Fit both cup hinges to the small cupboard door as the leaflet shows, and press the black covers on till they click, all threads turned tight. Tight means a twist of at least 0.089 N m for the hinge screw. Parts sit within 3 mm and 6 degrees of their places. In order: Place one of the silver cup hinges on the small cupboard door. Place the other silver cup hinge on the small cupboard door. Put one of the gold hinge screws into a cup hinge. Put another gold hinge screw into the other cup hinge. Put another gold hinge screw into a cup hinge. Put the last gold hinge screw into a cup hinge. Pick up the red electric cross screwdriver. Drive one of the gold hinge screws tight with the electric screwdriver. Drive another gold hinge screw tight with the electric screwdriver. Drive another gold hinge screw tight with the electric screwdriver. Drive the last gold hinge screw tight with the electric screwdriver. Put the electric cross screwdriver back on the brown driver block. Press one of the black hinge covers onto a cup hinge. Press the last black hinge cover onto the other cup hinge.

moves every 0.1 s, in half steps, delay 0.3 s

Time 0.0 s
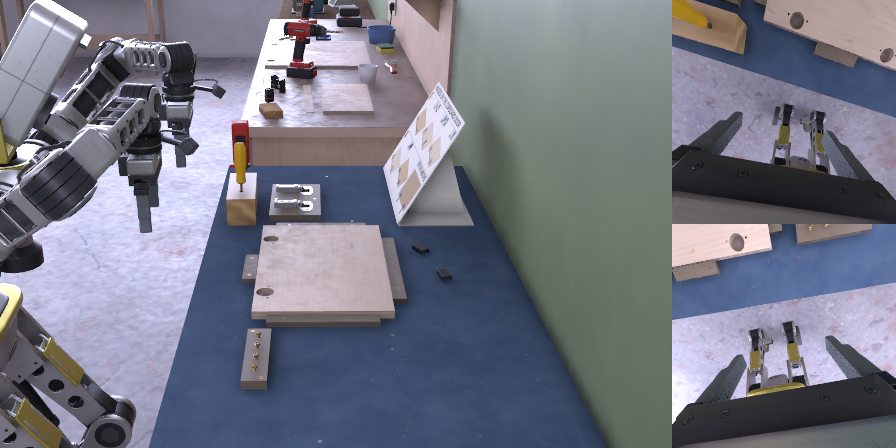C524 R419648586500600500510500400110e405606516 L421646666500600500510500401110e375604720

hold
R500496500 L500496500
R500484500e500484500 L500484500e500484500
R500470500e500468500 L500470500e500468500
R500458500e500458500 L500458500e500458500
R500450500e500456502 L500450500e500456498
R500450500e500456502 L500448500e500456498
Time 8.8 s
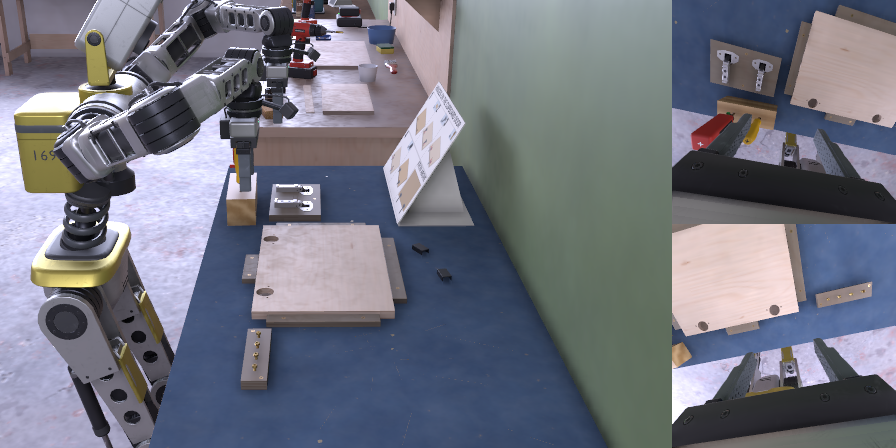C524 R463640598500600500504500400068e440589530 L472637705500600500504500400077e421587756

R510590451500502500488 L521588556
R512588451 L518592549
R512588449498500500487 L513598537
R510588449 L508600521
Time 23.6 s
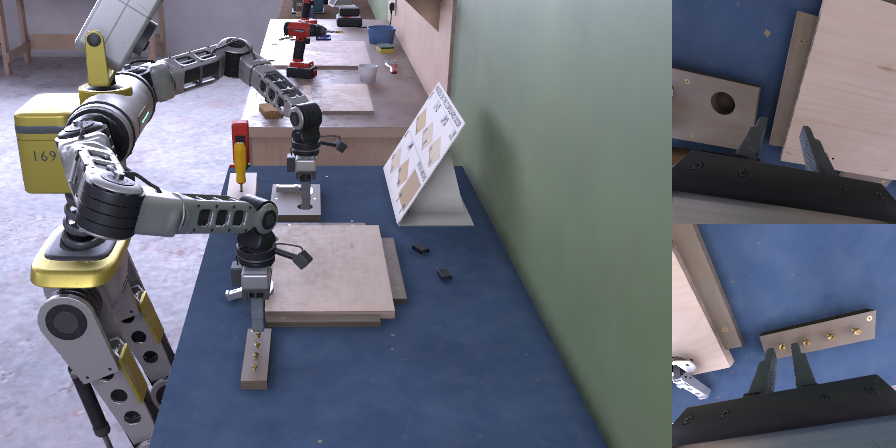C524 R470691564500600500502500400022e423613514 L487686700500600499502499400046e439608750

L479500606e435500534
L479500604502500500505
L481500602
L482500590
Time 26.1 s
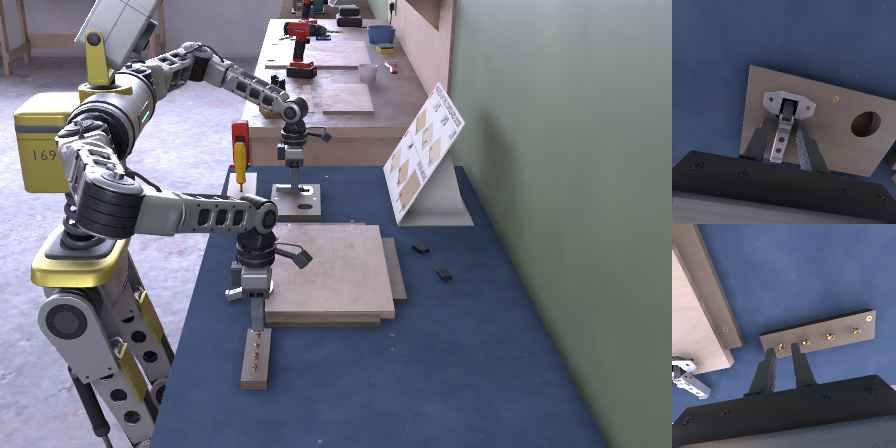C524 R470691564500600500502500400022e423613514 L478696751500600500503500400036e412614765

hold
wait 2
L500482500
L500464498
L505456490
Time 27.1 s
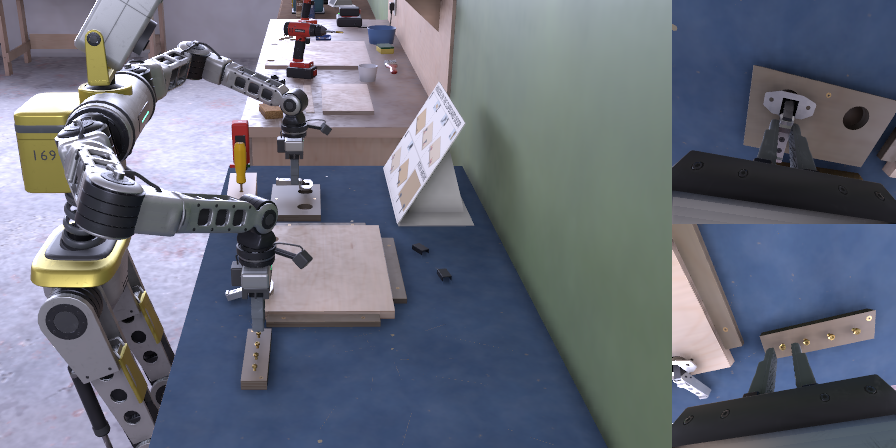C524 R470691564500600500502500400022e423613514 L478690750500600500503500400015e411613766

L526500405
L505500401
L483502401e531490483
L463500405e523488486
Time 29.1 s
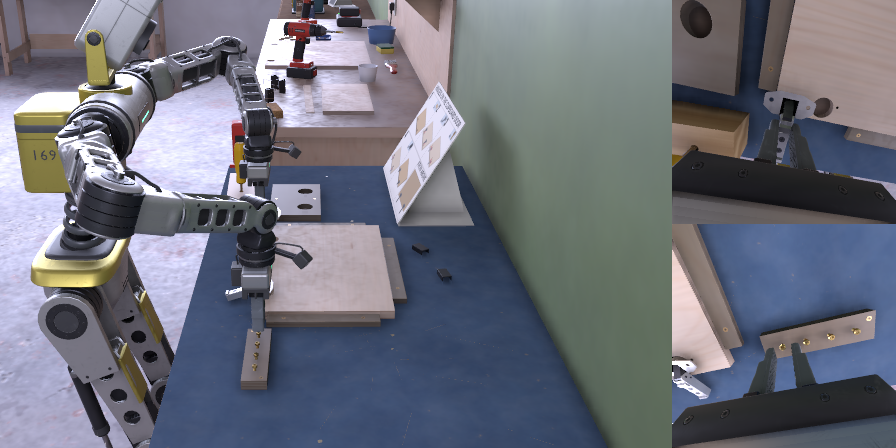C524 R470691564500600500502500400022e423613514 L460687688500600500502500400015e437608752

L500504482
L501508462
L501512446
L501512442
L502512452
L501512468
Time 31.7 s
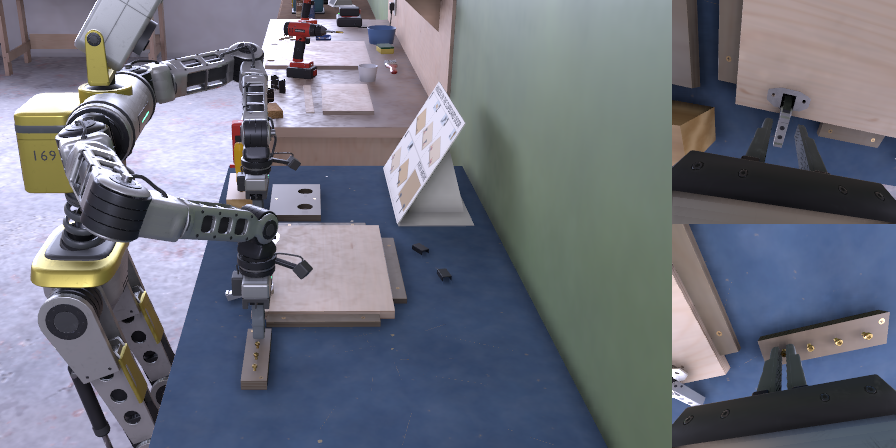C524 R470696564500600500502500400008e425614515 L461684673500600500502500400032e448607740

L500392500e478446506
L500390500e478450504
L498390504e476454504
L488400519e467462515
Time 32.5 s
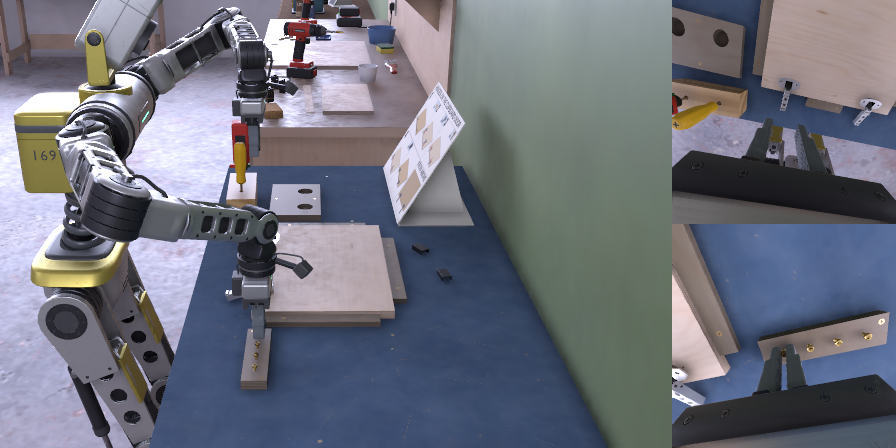C524 R470696564500600500502500400008e425614515 L458641677500600500502500400033e436588746

L442518597
L440520596
L440520596502498502504
L442520597
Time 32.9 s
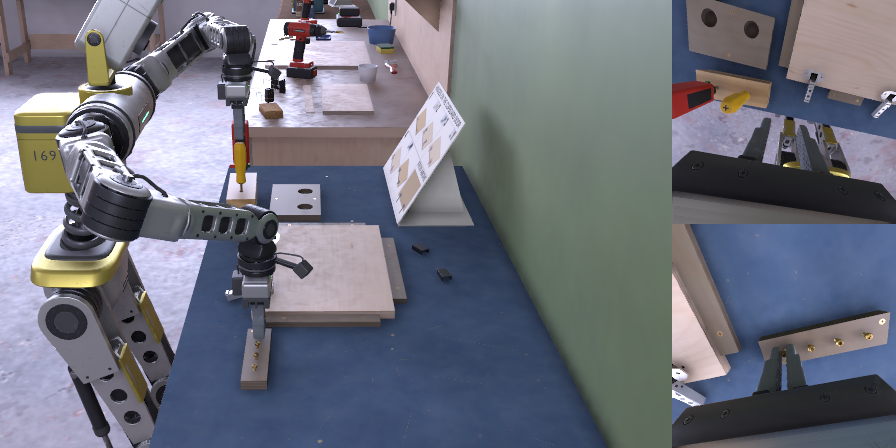C524 R470696564500600500502500400008e425614515 L448641694501600499503499400036e421594758

L442518597
L442518597
L442522595502498502504
L446538589e372556465
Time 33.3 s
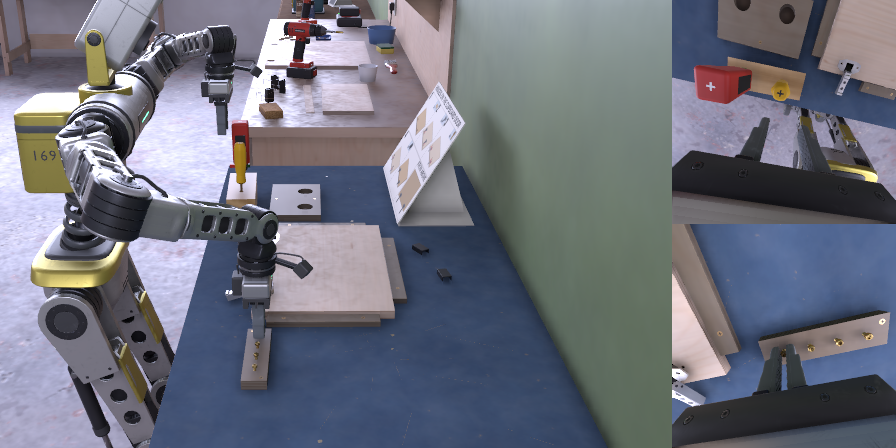C524 R470696564500600500502500400008e425614515 L434646718500600499504499400040e388615769

L453556578e374524455
L469580553e394490457
L484596527e429466468
L493586513502500500500e458468480
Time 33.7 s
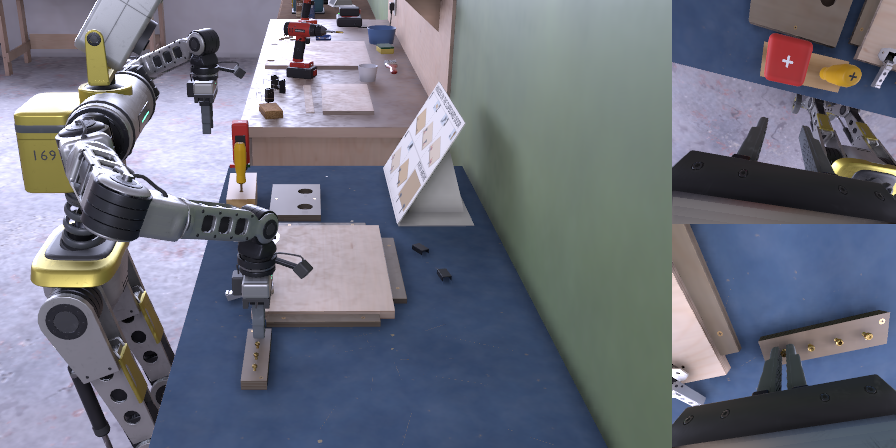C524 R470696564500600500502500400008e425614515 L423652735500600499505499400044e367626764

L499562506e483482491
L500534502e492496497
L500512500
hold
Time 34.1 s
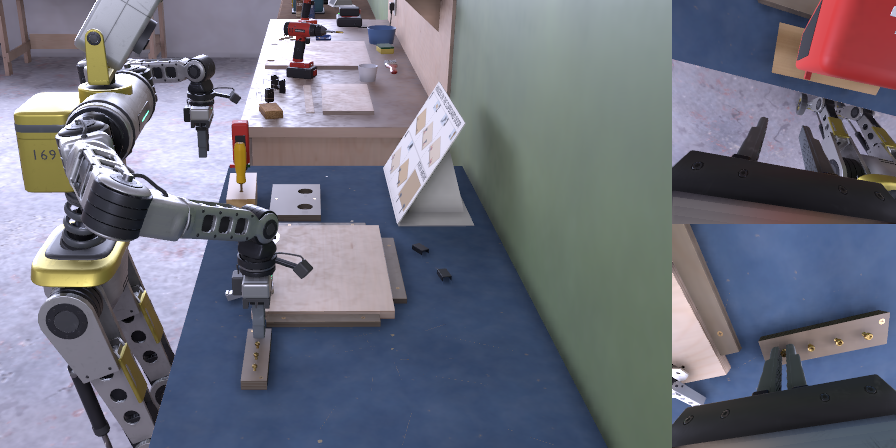C524 R470696564500600500502500400008e425614515 L420670740500600499505499400044e350622757

hold
R500482500
R500466502
R501460512
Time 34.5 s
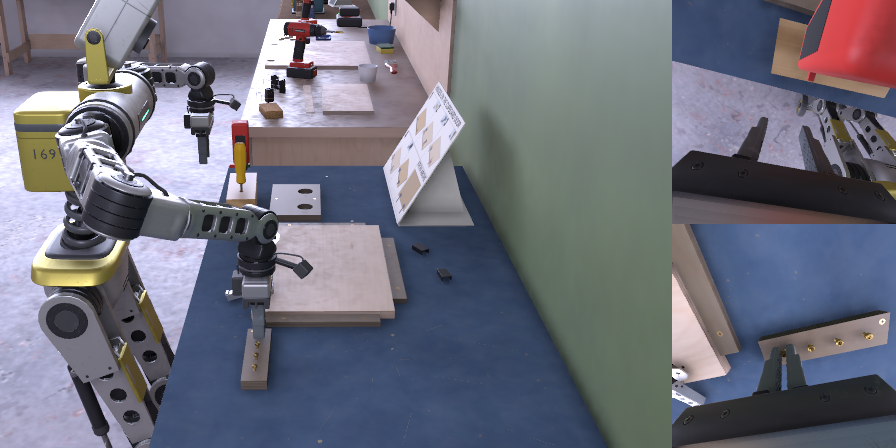C524 R470696564500600500502500400008e425613515 L420673740500600500505500400044e350621757

R500464528
R500474550 L500500500
R500488570
R502498586
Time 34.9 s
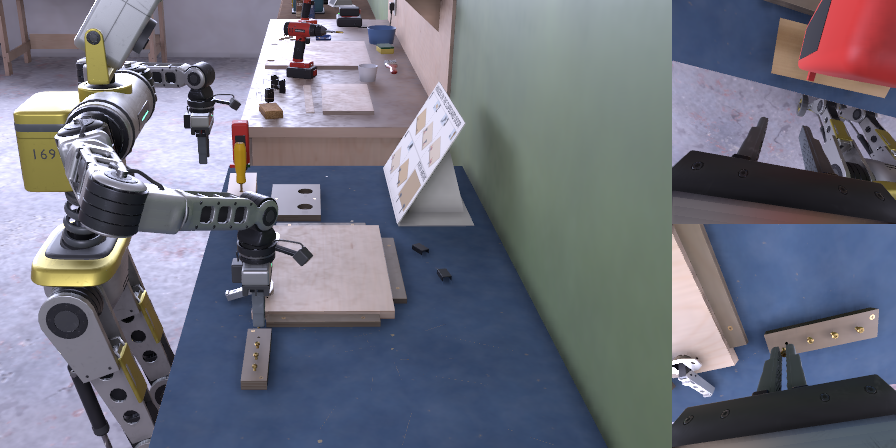C524 R470688567500600500502500400008e425612515 L420672740500600500505500400044e350621757

R501502598e581486555
R501500602
R501500602
R501504600
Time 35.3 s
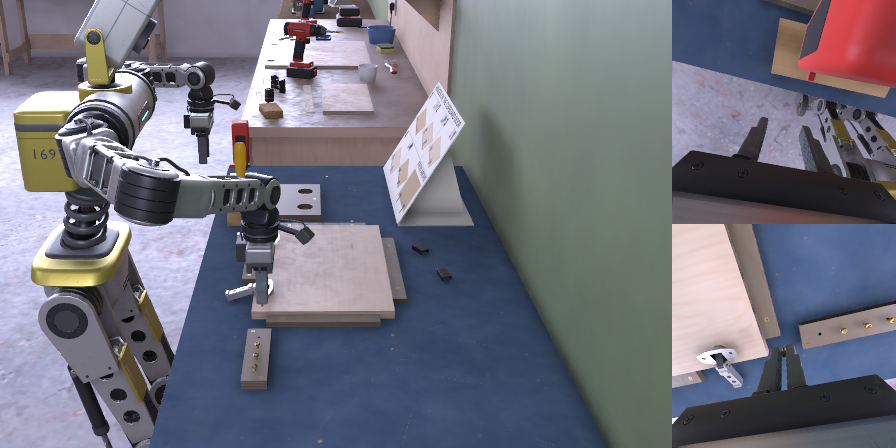C524 R470687582500600499502499400008e435610521 L420672740500600500505500400044e350621757

R500506594
R501508576
R501512552
R500508526
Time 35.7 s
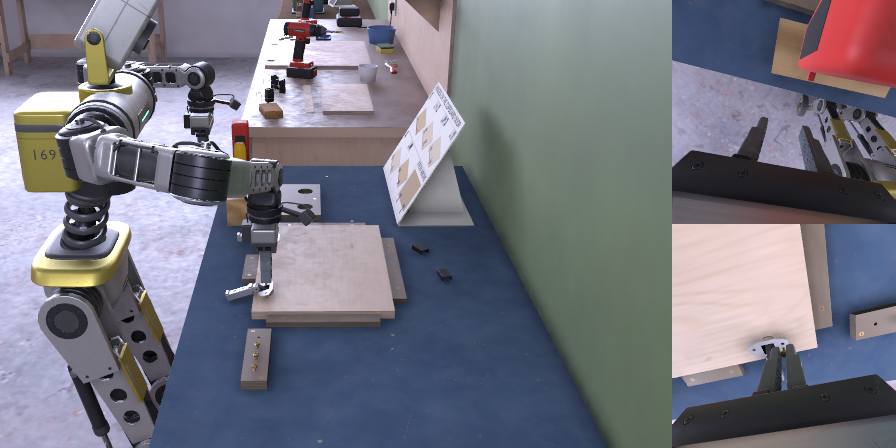C524 R471688604500600499502499400008e453609536 L420672740500600500505500400044e350621757

hold
hold
hold
hold
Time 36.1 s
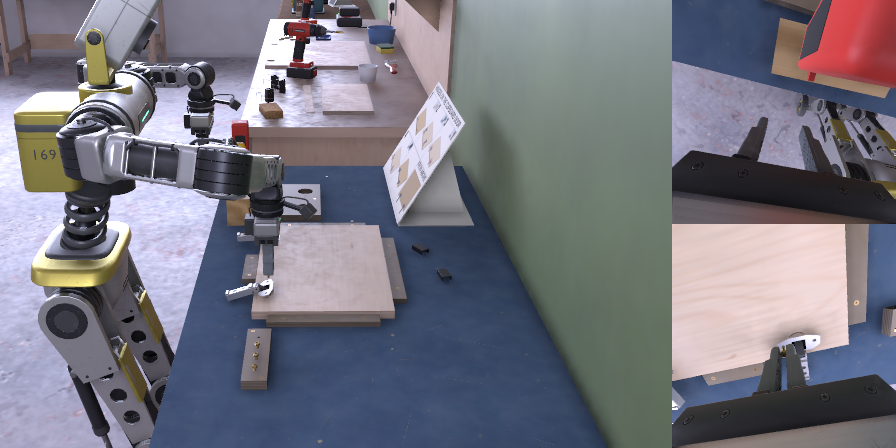C524 R471689614500600500502500400008e460611547 L420673740500600500505500400044e350621757

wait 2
R501492514
R501484534e515486529
R500488564
R498496589
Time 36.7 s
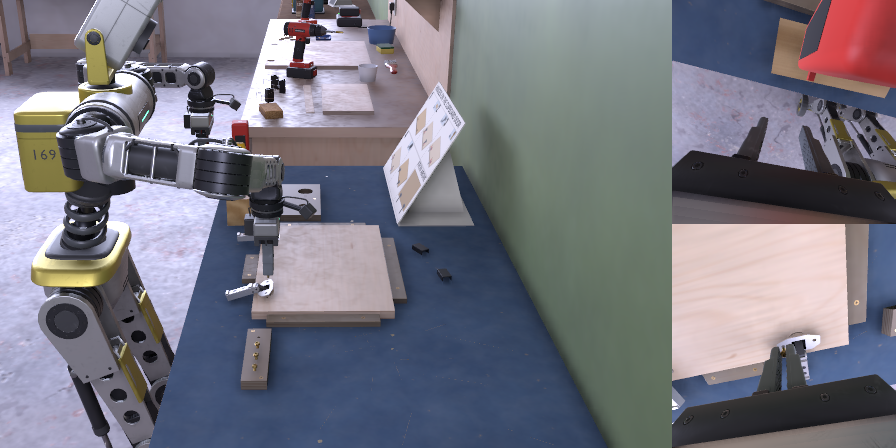C524 R471689615500600500502500400008e460611547 L420672740500600500505500400044e350621757

R497498603
R495500605
R497500605
R497500605
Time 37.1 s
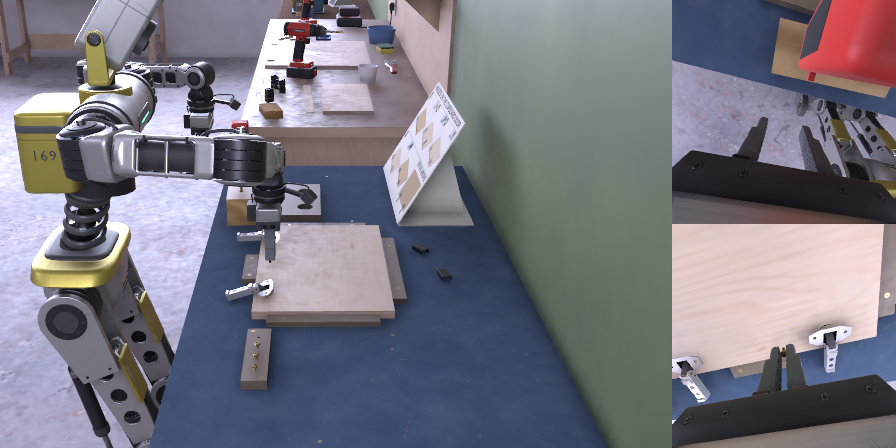C524 R470687632500600499502499400008e467610564 L420672740500600500505500400044e350622757

R497500605
R497502603
R497504603
R499506597
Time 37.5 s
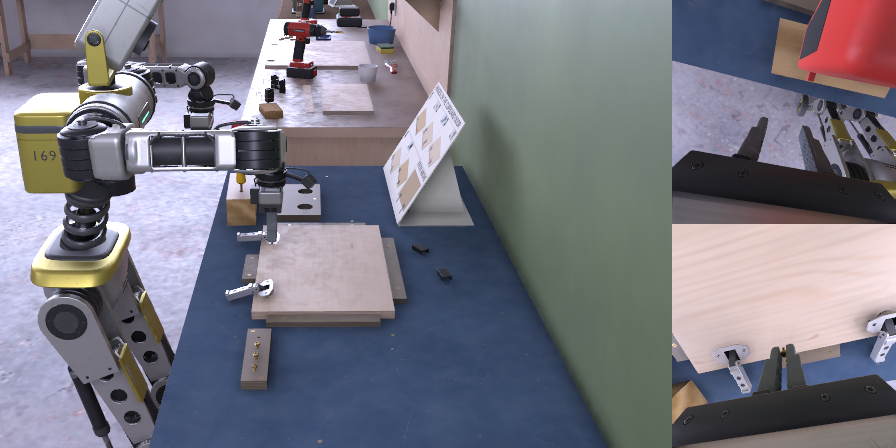C524 R470687652499600499502499400008e469613580 L420672740500600500505500400044e350622757

R499508576
R499510552
R500508526
hold
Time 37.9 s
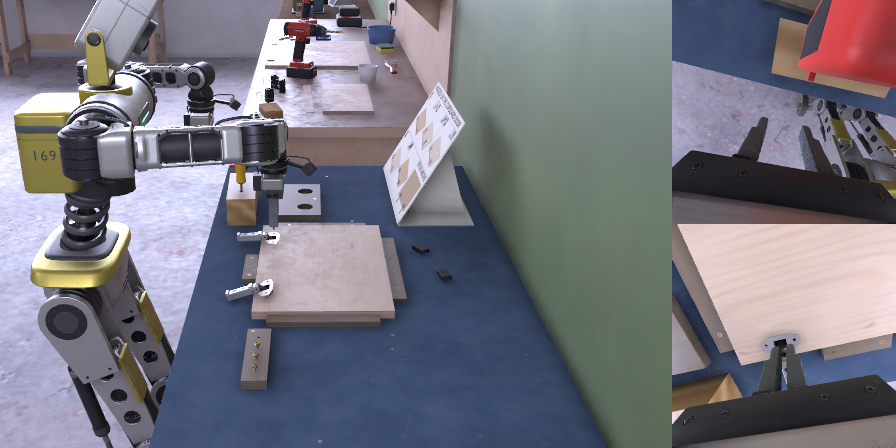C524 R469688674499600499502499400008e467616602 L420673740500600500505500400044e350622757

R502500500
hold
hold
hold
hold
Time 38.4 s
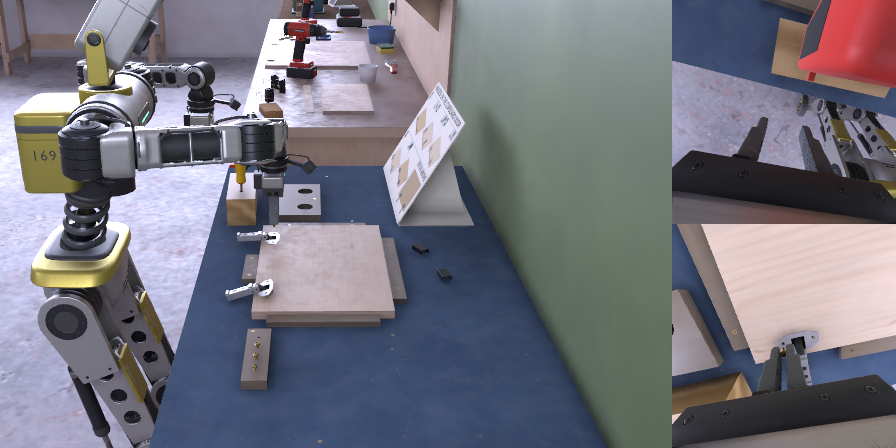C524 R469689679500600500502500400008e465618609 L420673740500600500505500400044e350622757

R500512500
R498522502
R498520502
R500514500
R500512500
R500510500
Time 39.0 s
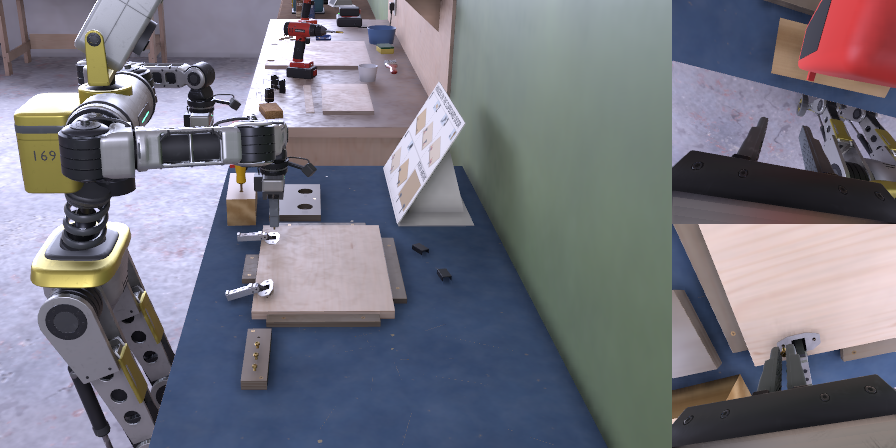C524 R469692679500600500502500400008e465620609 L420673740500600500505500400044e350622757

R500510500
R500510500
hold
hold
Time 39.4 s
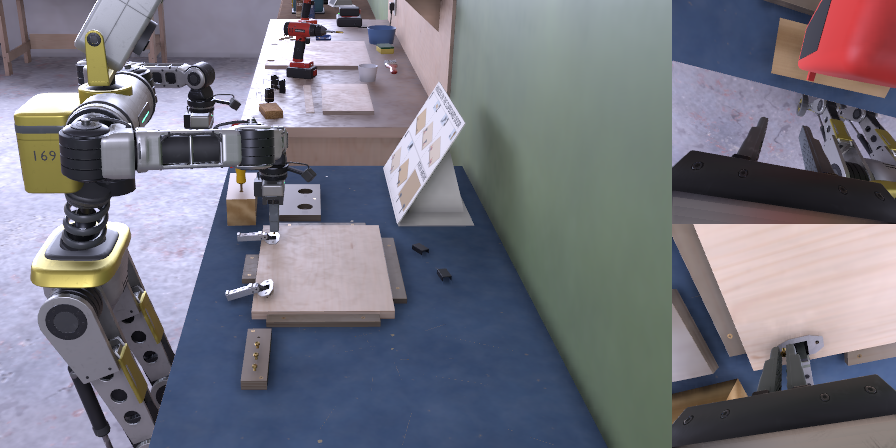C524 R469694679500600500502500400008e464621610 L420672740500600500505500400044e350622757

hold
R500504500500500500510 L500478502
R500504500500500500508 L500452502
L500424504e509484507
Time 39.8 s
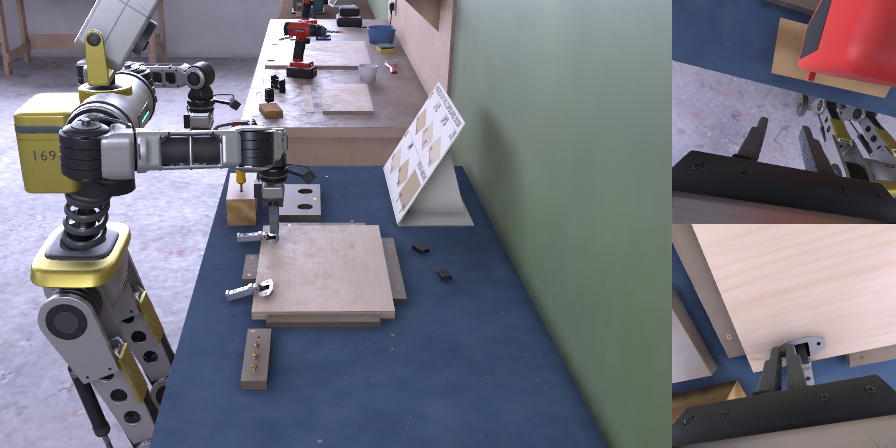C524 R469695679500600500502500400008e464621610 L420673740500600500505500400044e350622757

R500496500 L498404504e515468511
R500480500e502498500 L498394504e517454513
R500464496e504474496 L502394498500500502503e525448512
R502460482 L520406480e550444524
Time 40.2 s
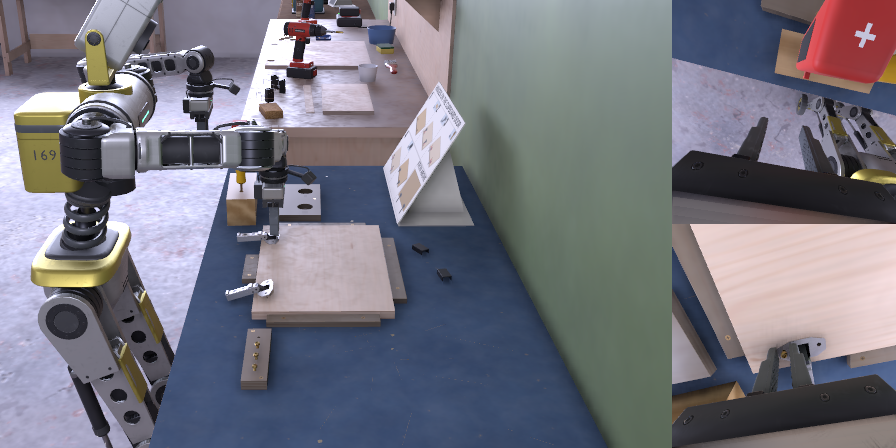C524 R469696679500600500502500400016e464622610 L420660741500600500505500400044e351621758

R501468462 L540426458500502500504e579450531
R501482442 L559458437e610470536
R502492432 L566486426500502500504e632498536
R501500448 L547502446498500500500e606512521
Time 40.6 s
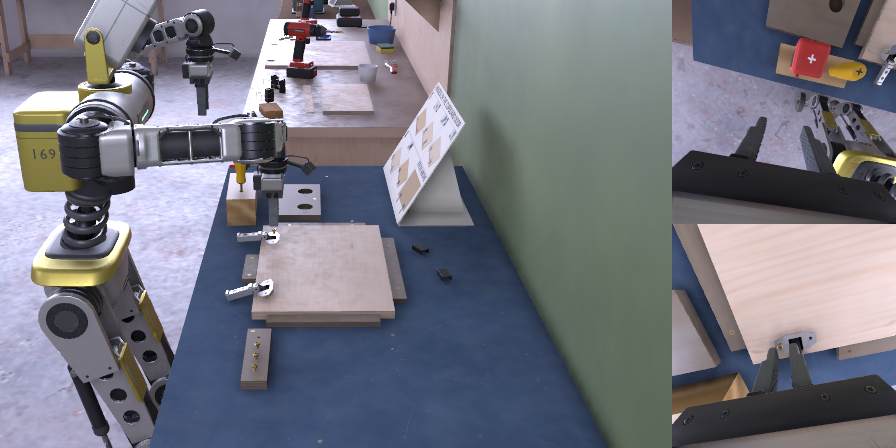C524 R469688675500600500502500400016e466616605 L424637737500600500504500400051e362608763

R501502470 L524504472e557516509
R498500482 L513500487e532510503
R499500484 L511500487e532514503
R501502484 L513502485
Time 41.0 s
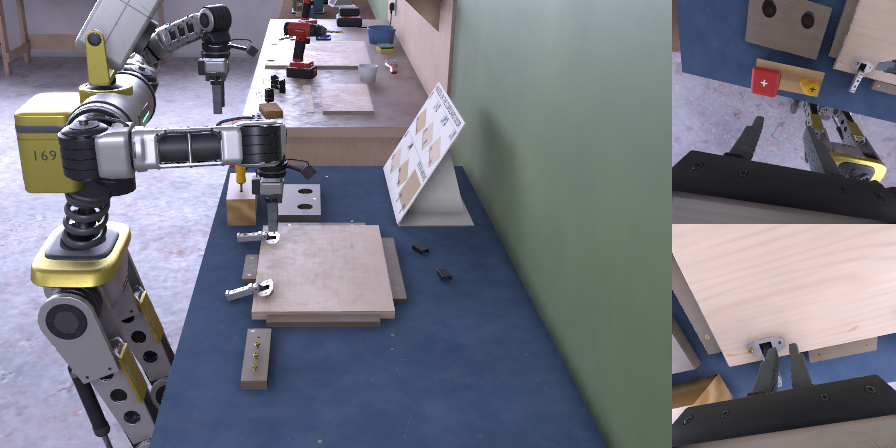C524 R469687664500600500502500400016e469614594 L434635725500600500504500400055e383609768

R501500484 L513502487
R501500484 L511502487
R500500482 L511502487500502500500e526506500
R500500482 L511500485
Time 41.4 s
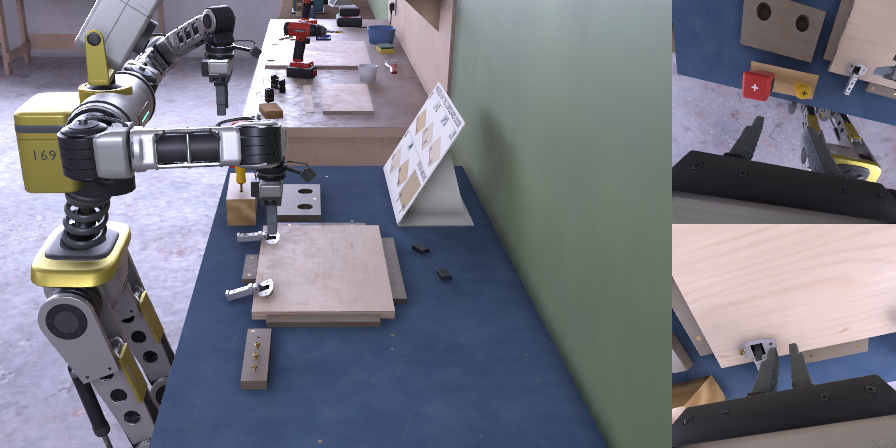C524 R469688661500600500502500400016e469614592 L436635723500600500504500400055e389611769

R499500484 L511500487
R501502484 L511502487
R500500482 L511502487
R501500462 L521504468500502500503
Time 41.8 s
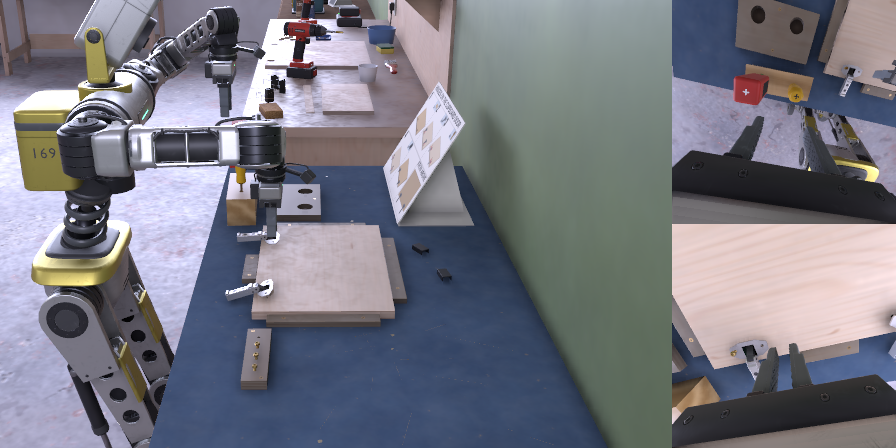C524 R469687657500600500502500400016e469613588 L438636720500600500503500400055e396614769

R501500426 L540510436
R503502397500500500503 L550518411500500500504
R502502389 L547524401500500500500
R501500394 L537528400
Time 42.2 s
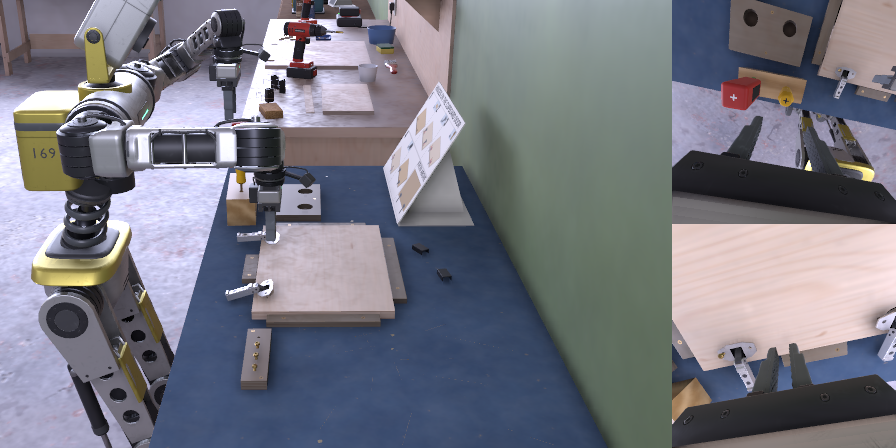C524 R469687647500600500502500400016e469612578 L444637712500600500502500400058e410615766

R501502394 L529532401
R500502392 L523536400
R500502392e449490406 L517540398e560444449
R503500393e442490411 L513542398e550418451
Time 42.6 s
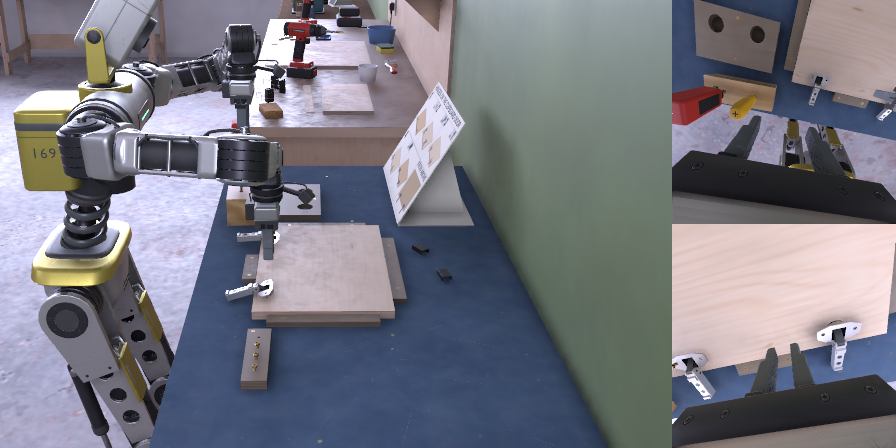C524 R470688624500600501502501400019e464610555 L453643690500600500502500400062e436620753

R501500394e434494412 L511540401
R500502392498500500503 L511542399
R502502391 L511544399498502500500
R503502393 L509542399
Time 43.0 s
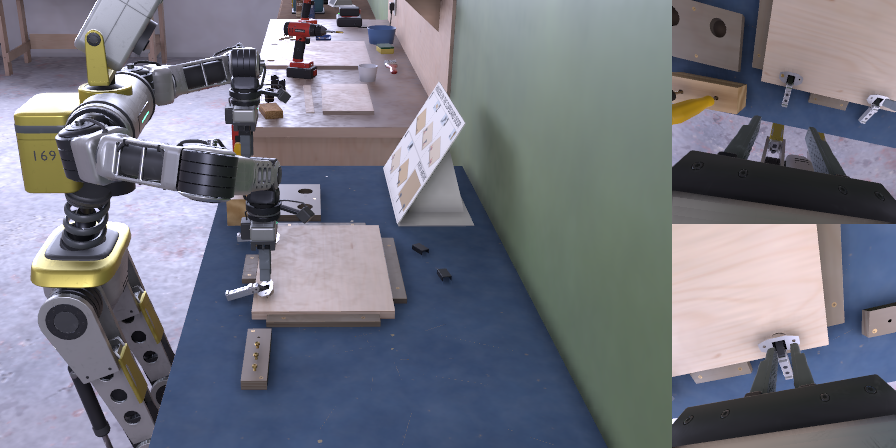C524 R470688600500600501502501400019e451609534 L456652668500600501502501400062e450611738

R501502394 L509542399
R501502394 L511542399
R503506393 L511542399
R502510407 L511544399
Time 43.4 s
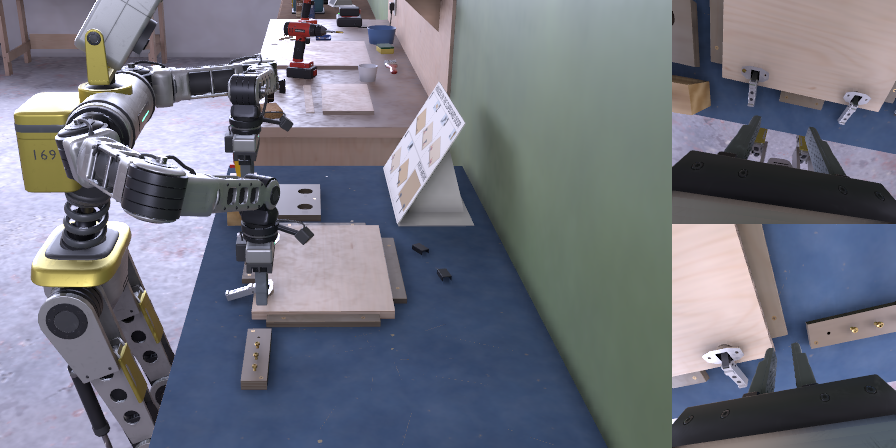C524 R470688580500600500502500400022e438610522 L457660649500600501502501400062e459613723

R500514432 L511544399
R500512460 L510550405
R500508482 L508562415
L508564433e491528439
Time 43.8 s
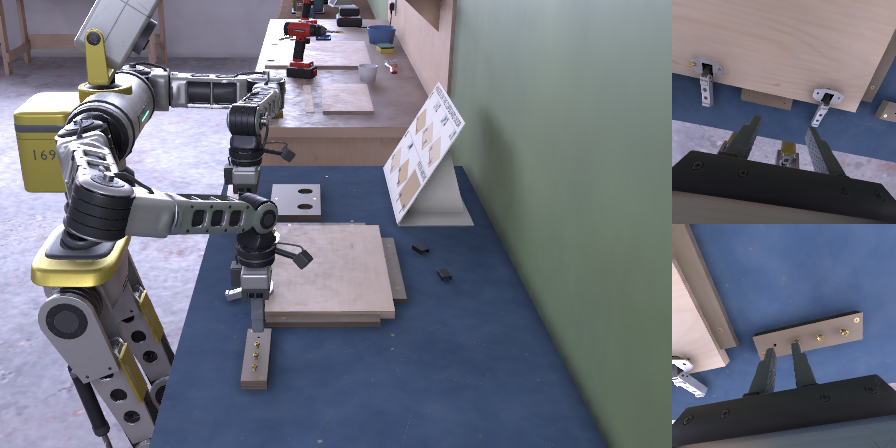C524 R470690558500600500502500400022e420613513 L460670627500600501502501400062e464618701

L508554453e492520457
R500498502e500496502 L506536473
R500498502 L503516490
hold
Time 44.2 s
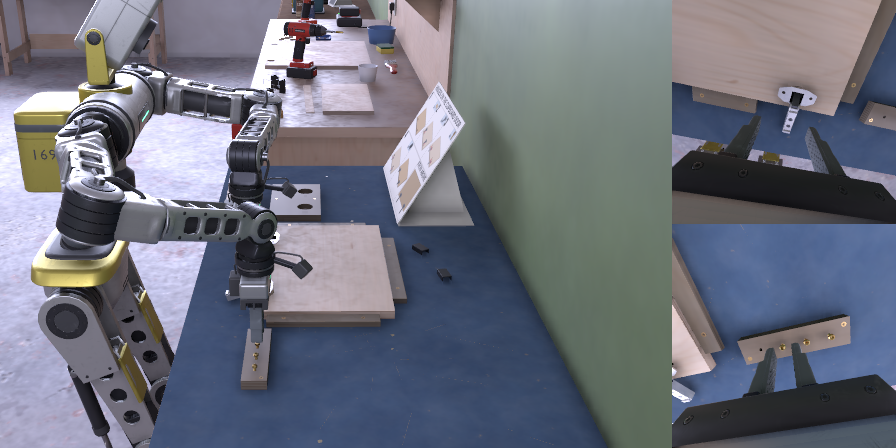C524 R470691555500600500502500400022e417614512 L461682610500600501502501400062e463624683

hold
hold
hold
hold
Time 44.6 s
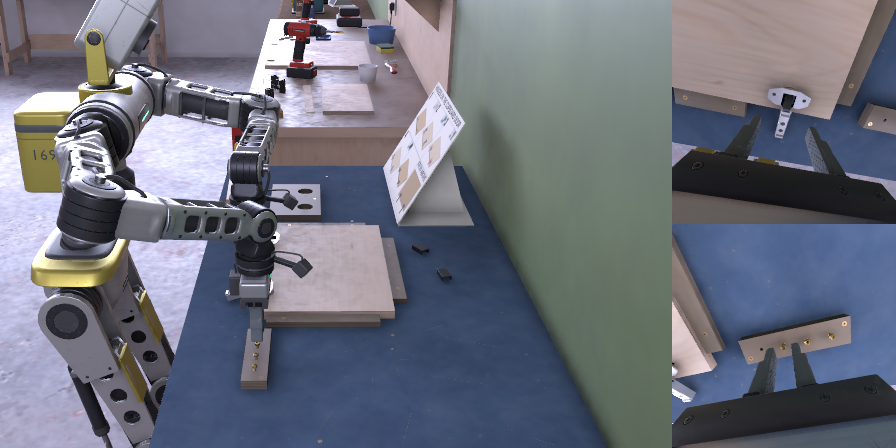C524 R470691555500600500502500400022e417613512 L462686608500600500501500400062e462626680

hold
R500512500 L496508500499500486490
R500522502 L494516499500500474479
R500524500 L494520499501500468500
R502520500 L496522498501498466494
L496526498501500470500
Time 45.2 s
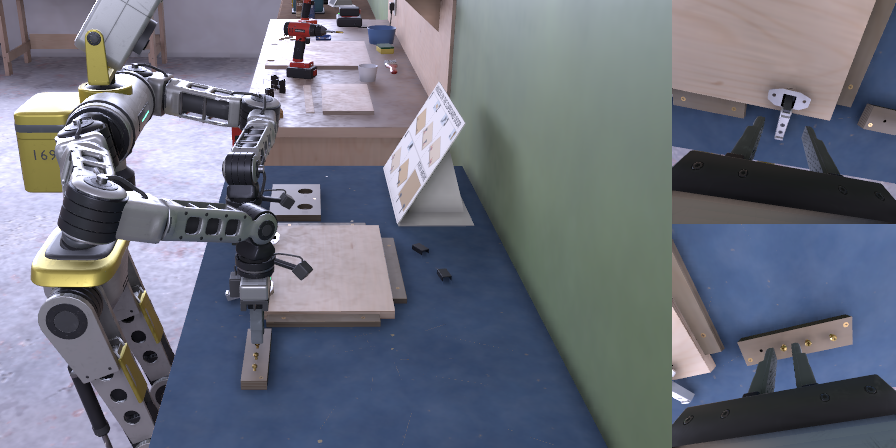C524 R470693555500600500502500400022e417614512 L461687608507600500502500400042e462626680

R500502500500500500478 L500528500500500478500
L504528500
L508526499500500498500
L506518501
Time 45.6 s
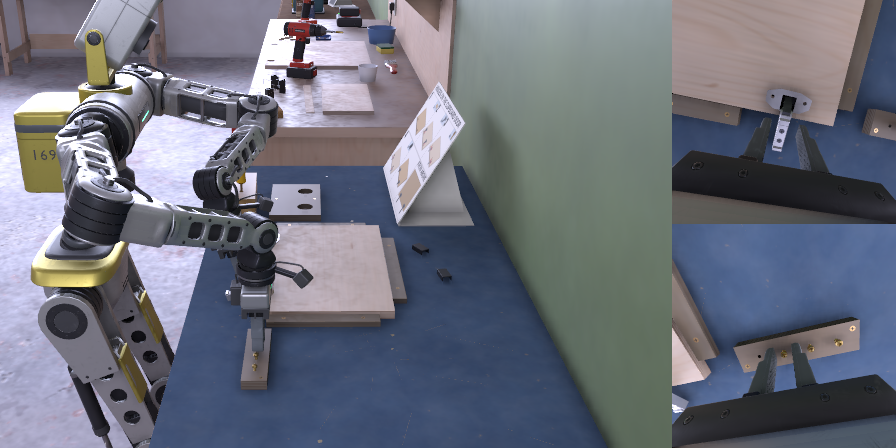C524 R470696555500600500502500400008e419614513 L460693608531595501502500400035e461626676

hold
hold
L500500500500500500465
hold
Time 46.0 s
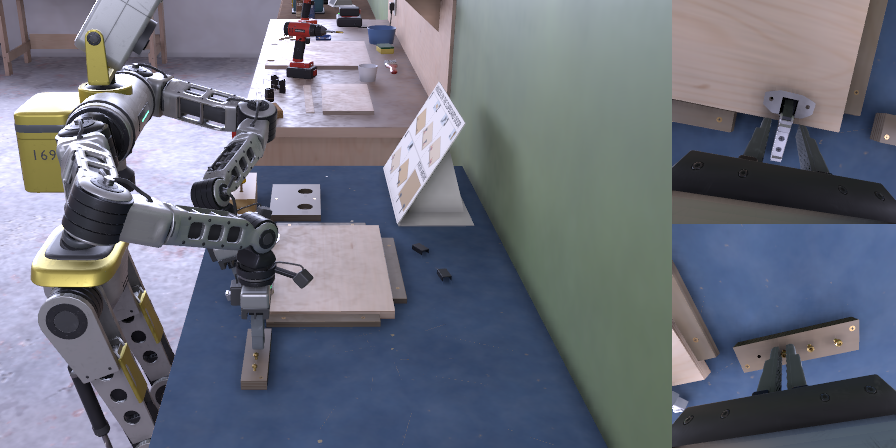C524 R470696555500600500502500400008e419614513 L462697608532595501502500400035e461628676

hold
hold
hold
hold
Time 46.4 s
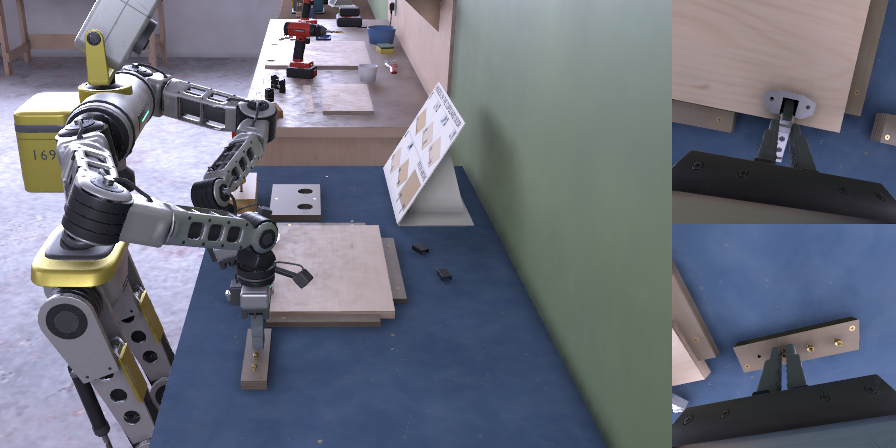C524 R470696555500600500502500400008e419614513 L462697608532595500502500400015e461628676

R500484500 L500498500501500506500
R500466500 L502498500499500512500
R500458500 L502498500499500516500
R500462500 L500498500499500516500
R500476500 L500500500499500516500
L502500500499500516500
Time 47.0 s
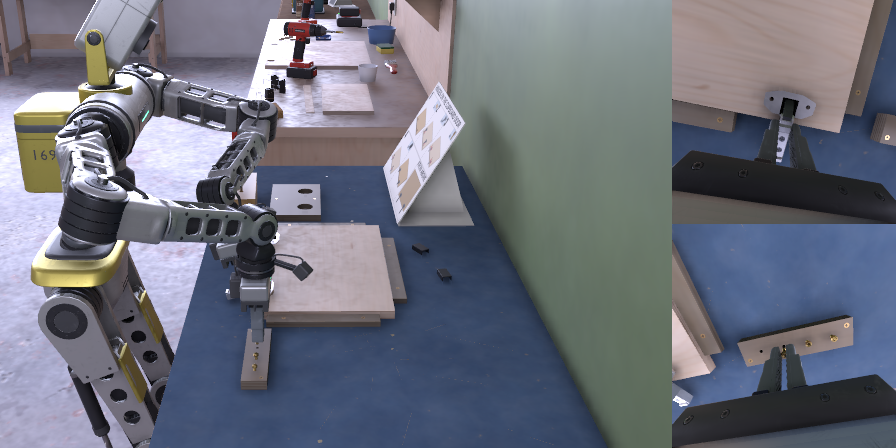C524 R470690555500600500502500400008e417614512 L462696608524597500502500400015e461628677

R500500500 L502500500499500516500
L500498500499500516500
L500498500499500514500
L500498500499500514500
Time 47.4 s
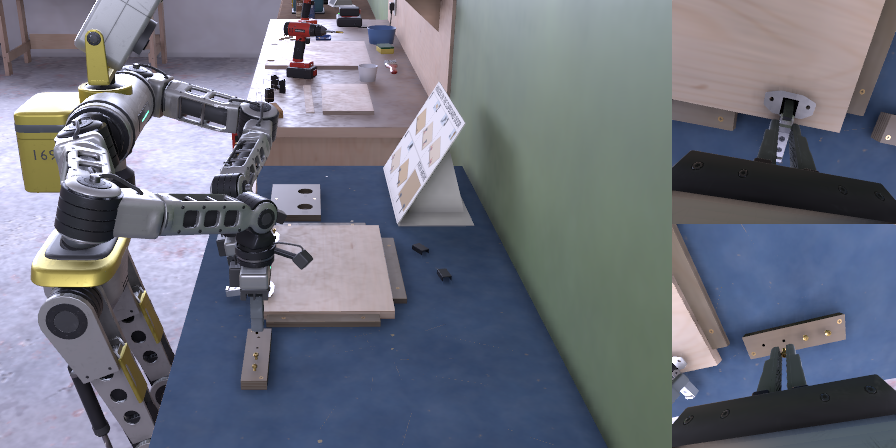C524 R470687555500600500502500400008e416613512 L462696608514599500502500400015e461629678

L500500500501500512500
L500504500501498508500
hold
L500502500500500502500
